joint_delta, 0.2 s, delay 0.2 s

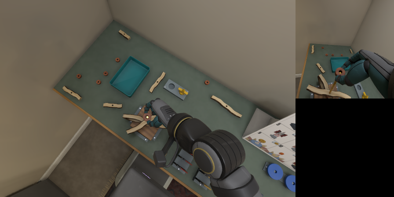R joints 62 47 107 112 -22 47 4, 369 239 322, -32 27 -91, 64 77 0, 12, tips 13 21 105, 13 54 106, 6 37 58. Torso joints 572. Base. Camera 334 216 729, 19 13 -97, 58 -82 0

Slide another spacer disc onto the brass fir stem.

R497503487513495483496488t500506499i501494499m500500501
